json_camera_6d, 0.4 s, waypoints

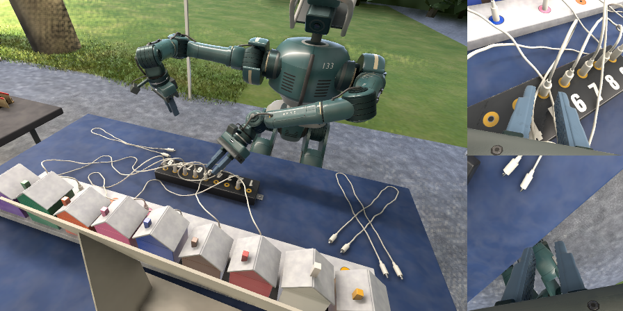R -221 -166 892, 17 64 75, -63 -51 58, 24. L -68 41 794, -69 73 1, -55 -54 64, 24. Base. Camera 597, 7 -79 -62
{"right": {"position": [-0.221, -0.166, 0.892], "rotation": [-0.758, 0.570, -0.318, -0.630, -0.512, 0.584], "gripper": 0.024}, "left": {"position": [-0.068, 0.041, 0.794], "rotation": [-0.469, -0.430, -0.771, -0.553, -0.537, 0.637], "gripper": 0.024}, "base": [0.000, 0.000, 0.000]}

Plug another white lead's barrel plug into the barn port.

{"right": {"position": [-0.272, -0.145, 0.886], "rotation": [-0.872, 0.487, 0.051, -0.296, -0.606, 0.738], "gripper": 0.024}, "left": {"position": [-0.020, -0.029, 0.757], "rotation": [-0.510, -0.323, -0.797, -0.612, -0.516, 0.600], "gripper": 0.024}, "base": [0.000, 0.000, 0.000]}
